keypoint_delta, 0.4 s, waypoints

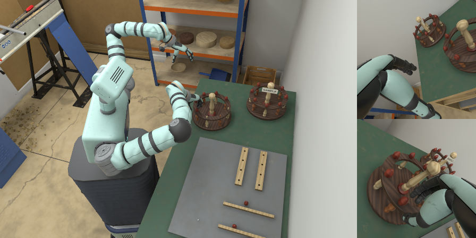R 4 997 952, 1 100 0, 90 -1 43, 29, tips 12 19 105, 20 62 107, 6 60 106. L -47 868 1185, 0 100 0, -100 0 -4, 81, tips 13 10 103, 18 -89 104, 3 -90 105. Base. Camera 2014, -6 75 66, 100 8 0

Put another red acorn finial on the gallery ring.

R501492495505499503497499498t500500500i500497498m500500500 L499500500500499499500499499 B500500500
